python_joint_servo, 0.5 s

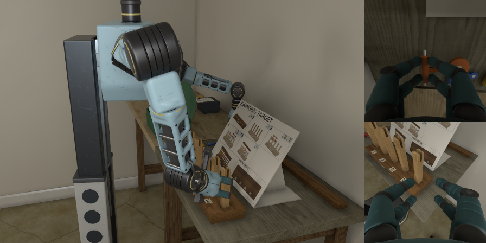R joints -33 108 -41 119 54 37 82, 299 -294 170, 49 68 -55, 84 -54 9, 35, tips 19 -26 131, 19 26 131, -19 25 131, -19 -25 131. L joints 36 44 -48 67 55 -72 27, 513 380 64, 6 3 -100, -97 -24 -7, 8, tips 18 11 130, 19 -13 130, -19 -12 131, -19 12 131. Torso joints 850. Base. Camera 145 -1137 669, 6 94 -33, 100 -6 0
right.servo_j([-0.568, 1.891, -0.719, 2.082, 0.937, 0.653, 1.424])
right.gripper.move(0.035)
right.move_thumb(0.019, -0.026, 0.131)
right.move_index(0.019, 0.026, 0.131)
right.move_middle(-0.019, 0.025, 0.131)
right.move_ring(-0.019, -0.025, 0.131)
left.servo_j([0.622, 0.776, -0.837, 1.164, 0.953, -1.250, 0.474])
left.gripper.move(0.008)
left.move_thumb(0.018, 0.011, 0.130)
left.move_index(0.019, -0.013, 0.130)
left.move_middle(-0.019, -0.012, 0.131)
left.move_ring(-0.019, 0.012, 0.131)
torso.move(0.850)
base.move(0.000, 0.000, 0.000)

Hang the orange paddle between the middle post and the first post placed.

right.servo_j([-0.570, 1.892, -0.713, 2.081, 0.937, 0.650, 1.429])
right.move_middle(-0.019, 0.026, 0.131)
right.move_ring(-0.019, -0.026, 0.131)
left.servo_j([0.024, 1.448, -0.859, 2.096, 0.178, -0.927, 1.426])
left.gripper.move(0.000)
left.move_thumb(0.018, 0.002, 0.127)
left.move_index(0.019, 0.002, 0.124)
left.move_middle(-0.019, 0.003, 0.124)
left.move_ring(-0.019, -0.003, 0.124)
